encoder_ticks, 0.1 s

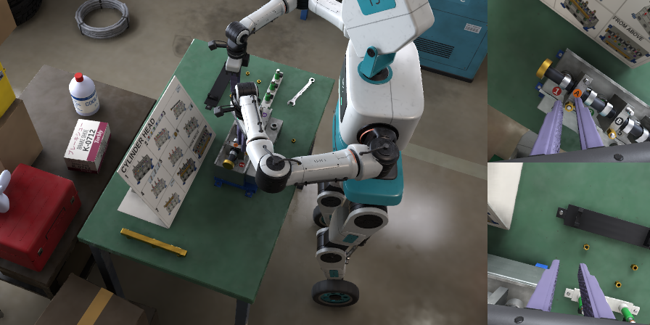R joints 80 47 -85 95 -96 89 -124, 486 -246 922, -1 0 -100, -13 -99 0, 32. L joints 96 23 -96 99 95 -86 103, 433 61 979, 0 1 -100, 46 -89 -1, 21. Torso joints 404. Base. Camera 401 1168 2517, 1 -56 -83, -100 -8 4
2960,2587,1081,3134,951,3056,633,32,3143,2312,958,3179,3132,1067,3224,21,404,0,0,2048

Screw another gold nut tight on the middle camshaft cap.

2964,2588,1083,3136,954,3061,634,32,3165,2316,940,3187,3150,1086,3548,21,400,0,0,2048
